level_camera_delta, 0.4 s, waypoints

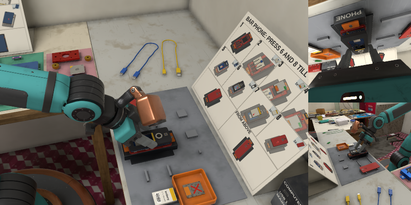R -8 598 493, 62 77 17, -26 0 96, 51. Camera 649, 1 69 72, 100 -1 0

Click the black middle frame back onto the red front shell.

R500504500500500500490
